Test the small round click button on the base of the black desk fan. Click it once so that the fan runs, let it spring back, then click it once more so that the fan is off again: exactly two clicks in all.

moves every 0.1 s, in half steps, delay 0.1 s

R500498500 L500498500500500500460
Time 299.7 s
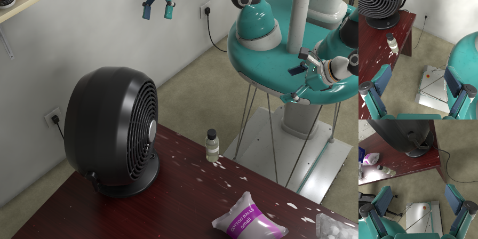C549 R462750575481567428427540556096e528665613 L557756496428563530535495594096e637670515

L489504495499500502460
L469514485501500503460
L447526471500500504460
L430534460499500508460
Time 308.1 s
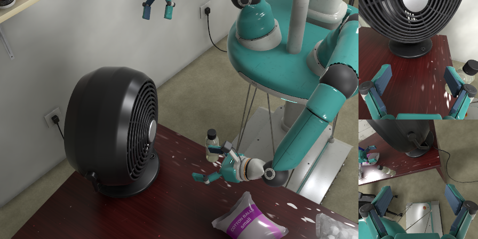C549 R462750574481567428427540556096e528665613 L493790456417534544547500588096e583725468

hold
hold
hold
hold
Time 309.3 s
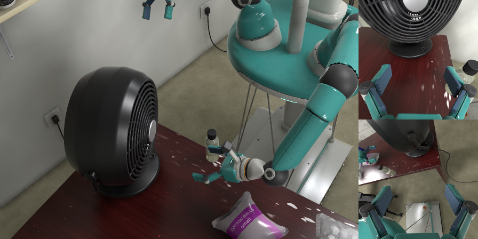C549 R462750574481567428427540556096e528665613 L493790456417534544547500588096e583725468

hold
hold
hold
hold
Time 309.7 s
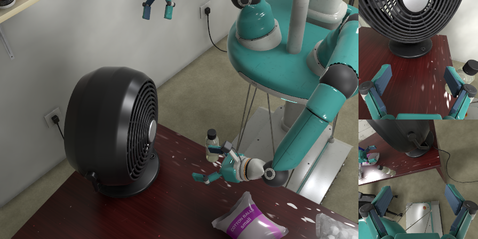C549 R462750574481567428427540556096e528665613 L493790456417534544547500588096e583725468

hold
hold
hold
hold
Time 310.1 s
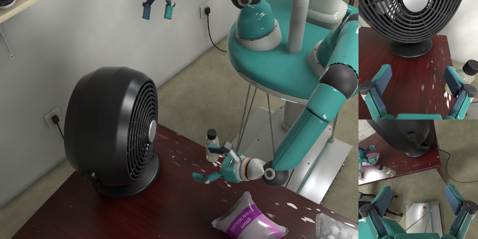C549 R462750574481567428427540556096e528665613 L493790456417534544547500588096e583725468

L502496501
hold
hold
hold
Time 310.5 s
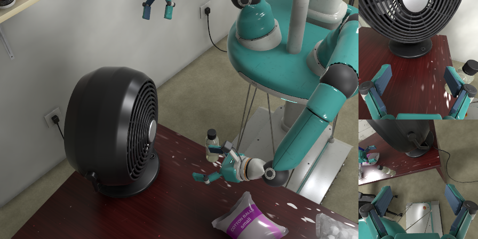C549 R462750574481567428427540556096e528665613 L493790456417534544547500588096e584725468

hold
hold
hold
hold
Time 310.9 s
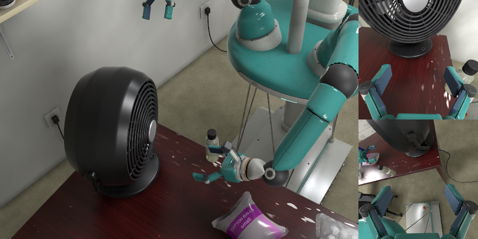C549 R462750574481567428427540556096e528665613 L493790456417534544547500588096e584725468

hold
hold
hold
hold
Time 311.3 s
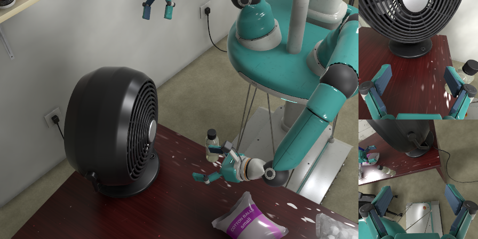C549 R462750574481567428427540556096e528665613 L493790456417534544547500588096e584725468

done
